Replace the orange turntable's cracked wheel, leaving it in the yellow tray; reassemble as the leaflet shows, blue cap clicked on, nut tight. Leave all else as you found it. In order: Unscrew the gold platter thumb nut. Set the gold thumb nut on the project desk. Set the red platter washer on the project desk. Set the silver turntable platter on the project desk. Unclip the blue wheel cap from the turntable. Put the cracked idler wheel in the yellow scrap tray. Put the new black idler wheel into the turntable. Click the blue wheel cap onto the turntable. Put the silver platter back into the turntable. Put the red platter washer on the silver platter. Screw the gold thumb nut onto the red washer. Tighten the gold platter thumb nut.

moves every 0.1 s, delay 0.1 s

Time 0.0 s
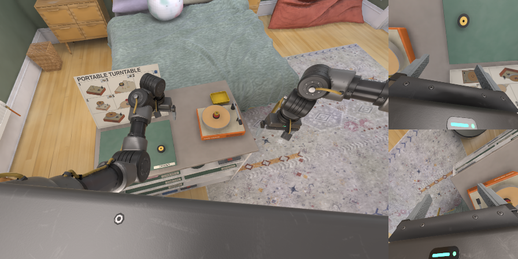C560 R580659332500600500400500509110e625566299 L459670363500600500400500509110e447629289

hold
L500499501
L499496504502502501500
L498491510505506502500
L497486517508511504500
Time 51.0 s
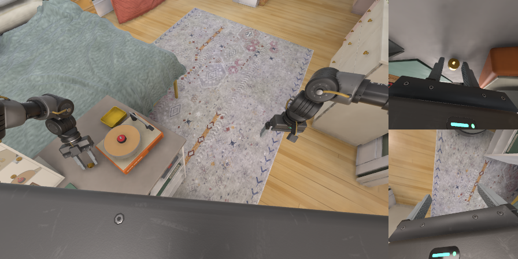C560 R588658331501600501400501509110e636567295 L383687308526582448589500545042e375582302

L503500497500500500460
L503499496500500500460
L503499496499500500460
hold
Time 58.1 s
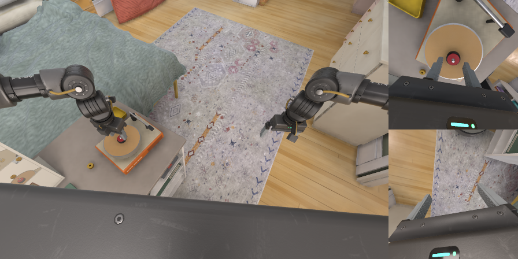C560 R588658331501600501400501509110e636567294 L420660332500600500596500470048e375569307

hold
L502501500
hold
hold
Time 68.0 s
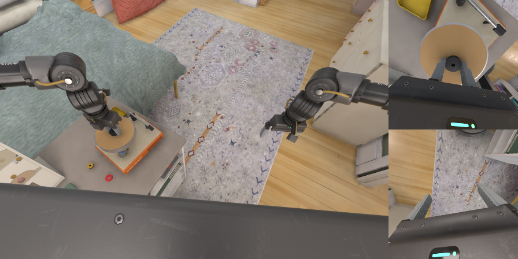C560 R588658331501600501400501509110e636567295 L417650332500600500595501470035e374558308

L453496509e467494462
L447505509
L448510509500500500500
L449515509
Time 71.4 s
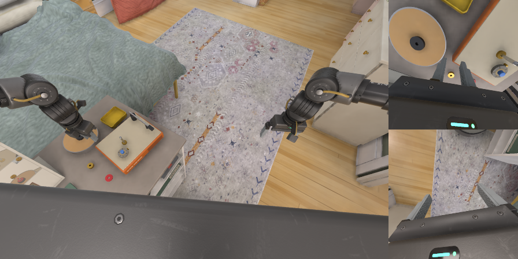C560 R588658331501600501400501509110e636567295 L390667331500600500595501470032e362563293

L555496479
L551499480
L545501483
L533504487
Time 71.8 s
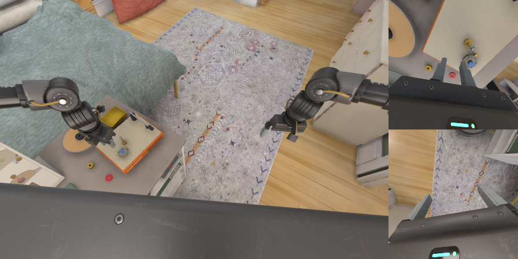C560 R588658331501600501400501509110e636566295 L412664323500600500595500470032e369566301

L521506492
L511506495
L506505497
hold
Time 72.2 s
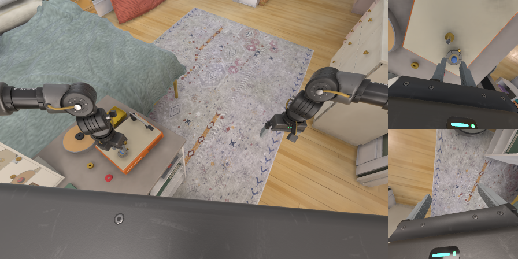C560 R588658331501600501400501509110e636566295 L421666319500600500595500470032e374569306

hold
L503500500
hold
hold
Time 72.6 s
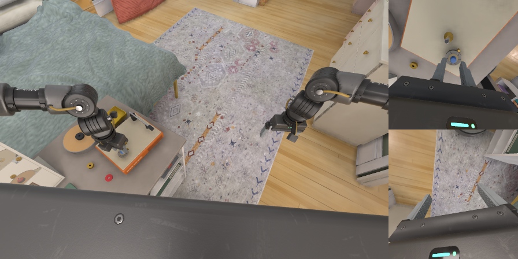C560 R588658331501600501400501509110e636566295 L422667319500600500595500470032e375570306

hold
L502507499
L502512500
L503513500
L503511499
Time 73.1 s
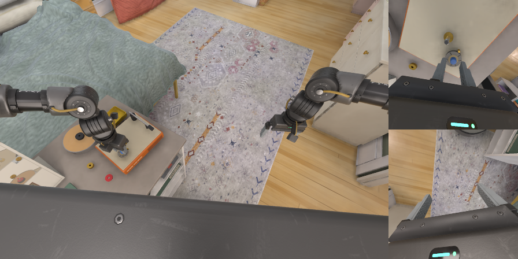C560 R588658331501600501400501509110e636566295 L422669319500600500595500470032e375571306

L502507499
L502503500
hold
L503501499
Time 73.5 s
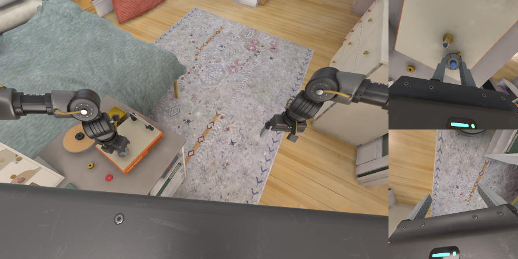C560 R588658331501600501400501509110e636566295 L422672319500600500595500470032e376573306

L503501499500499500468
hold
L502500499500500500500
hold
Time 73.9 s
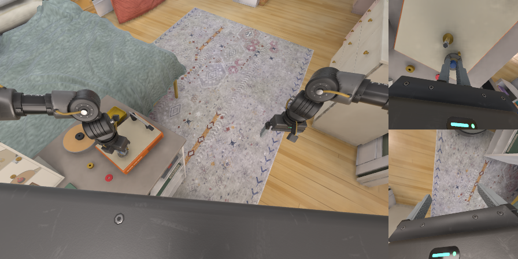C560 R588658331501600501400501509110e636566295 L422673319500600500595500470015e376573306

hold
hold
L502498499
L502497499
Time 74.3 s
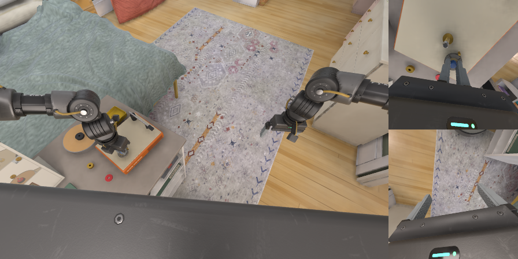C560 R588658331501600501400501509110e636566295 L422673319500600500595500470014e375573306

L503495499
L503497499e487493489
hold
hold
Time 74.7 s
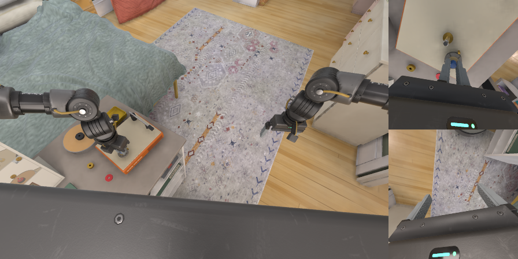C560 R588658331501600501400501509110e636567295 L422671319500600500595500470014e375572306

L502500500
hold
L502499499
L502495499
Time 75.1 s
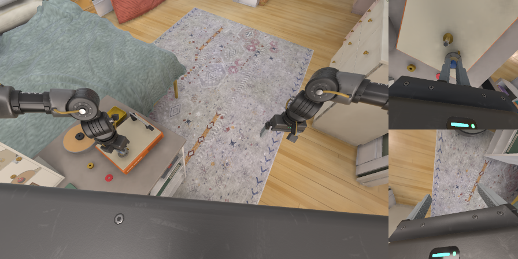C560 R588658331501600501400501509110e636567295 L422671319500600500595500470014e375571306

L504491500
L511487505
L520487511
L531496519
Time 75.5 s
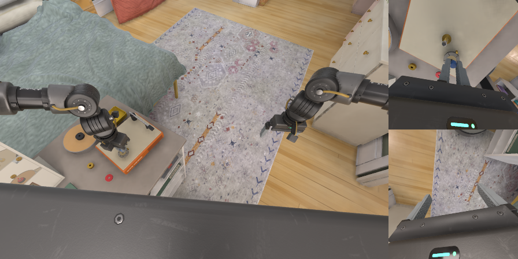C560 R588658331501600501400501509110e636567295 L424667320500600500595500470014e376569308

L538507524
L533518520
L521524513
L510523505
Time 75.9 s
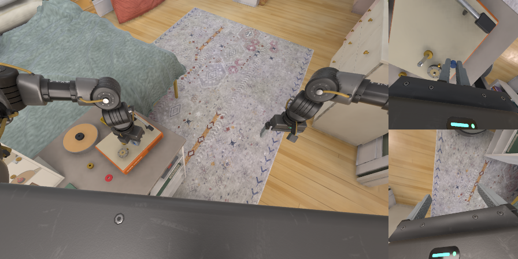C560 R588658331501600501400501509110e635566294 L437671328500600500595500470014e388572317

L503516501
L501509499
hold
L502502500
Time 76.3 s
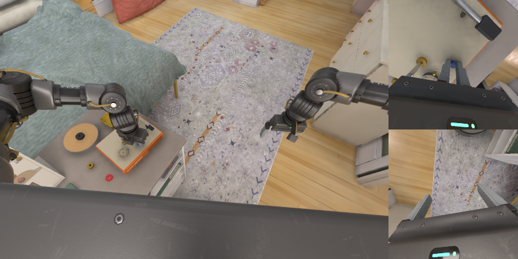C560 R588658331501600501400501509110e636567295 L438676330500600500595500470014e392577317

hold
hold
L502502499
L502502499500500500518
hold
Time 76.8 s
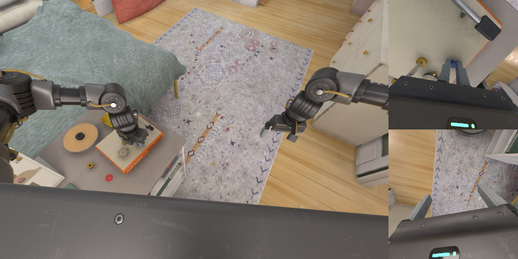C560 R588658331501600501400501509110e636567295 L438676330500600500595500470014e391577317

hold
hold
L502499500
L502495500
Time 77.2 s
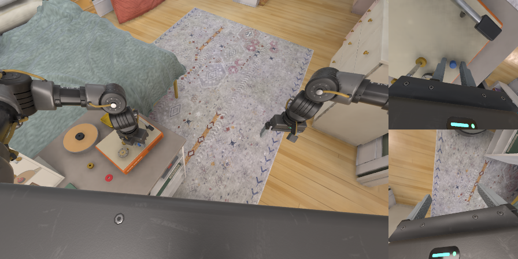C560 R588658331501600501400501509110e636567295 L438677329500600500595500470032e391577317

L502488499500500500527
L500473498
L496459496
L488457490e466469483
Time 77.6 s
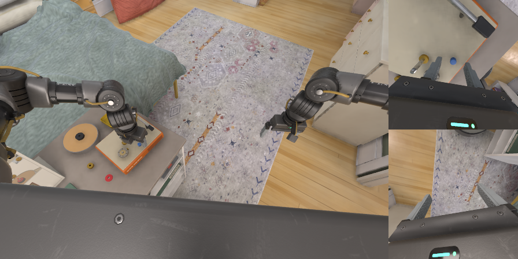C560 R588658331501600501400501509110e636567294 L438670329500600501595500470060e390574317

L480465484e461468477
L475486480
L473506479
L478524483
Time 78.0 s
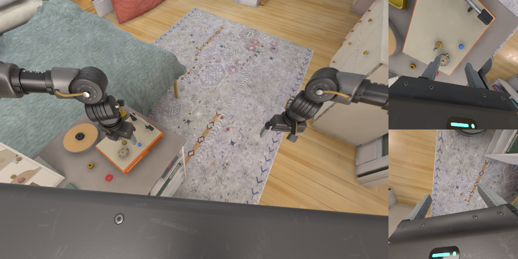C560 R588658331501600501400501509110e636567295 L429657324500600501595500470059e381562314

L486531490
L494527495
L499517498
L502509499
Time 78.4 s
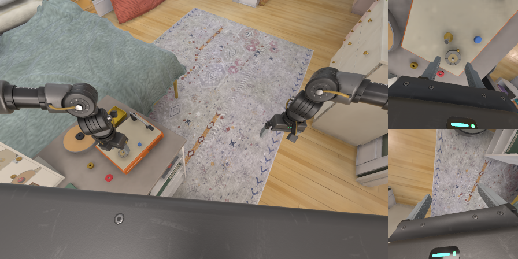C560 R588658331501600501400501509110e636567295 L422667319500600500595500470059e376569307

L503505499
hold
L502501499
hold
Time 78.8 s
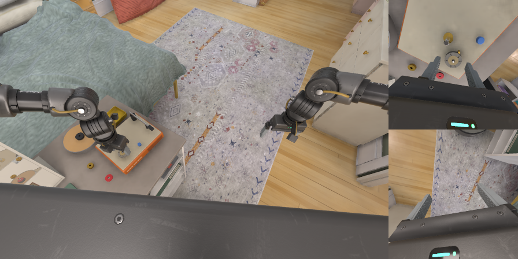C560 R588658331501600501400501509110e636567295 L422670319500600501595500470059e375570307

hold
hold
L503506500
L502511500
L502511499
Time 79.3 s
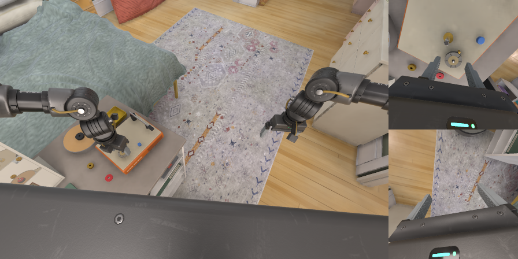C560 R588658331501600501400501509110e636567295 L422671319500600501595500470059e375571307

L502509499
L502506499
L502503500
hold
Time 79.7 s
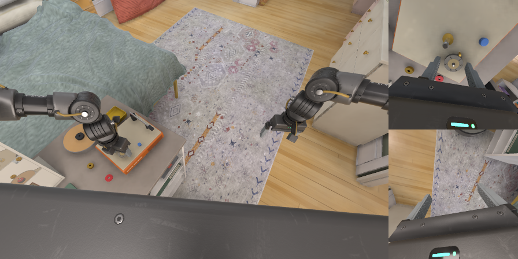C560 R588658331501600501400501509110e636567295 L422675319500600501595500470059e376573306

L503501499
L503501499499500500460
L503501499499500500460
L502500500499499500460
L502500499500499500460
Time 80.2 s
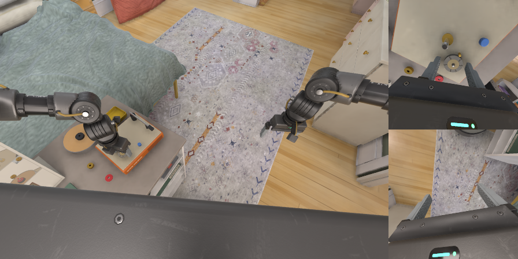C560 R588658331501600501400501509110e636567295 L422675319500600500595500470056e376573306

L502500499500500501460
hold
hold
hold
